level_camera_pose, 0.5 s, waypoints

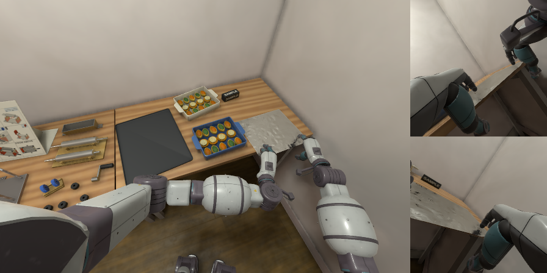R 511 729 470, 9 82 56, 13 -57 81, 59, tips 22 7 154, 22 117 155, 9 54 93. L 302 725 403, 10 77 63, -12 64 -76, 57, tips 21 -9 153, 21 -118 155, 9 -54 93. Base. Head 9 53. Camera 1518, 0 80 60, 100 0 0
R628682368509582556513443581059t500500500i500500500m500500500 L575681351510577563488564424057t500500500i500500500m500500500 B500500500 E500500

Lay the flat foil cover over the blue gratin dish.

R629682368511576564513435575044t500517500i500501500 L575681352513549586493587452040t500482500m500500499
